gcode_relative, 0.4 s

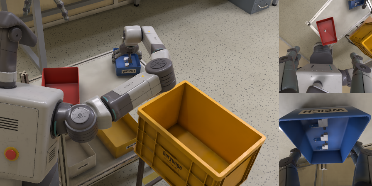R 841 -292 712, 40 14 -90, -33 94 0, 115, tips 0 -66 146, 12 66 147, -12 66 147. L 489 -41 1132, 0 0 -100, 0 -100 0, 126, tips 0 75 145, 12 -74 147, -12 -74 147. Camera -649 -521 1879, 73 7 -68, 17 -98 7

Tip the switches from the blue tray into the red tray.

T1 G91 G1 X-1.2 Y0.6 Z17.5 A0.0 B0.0 C0.0 S100.1
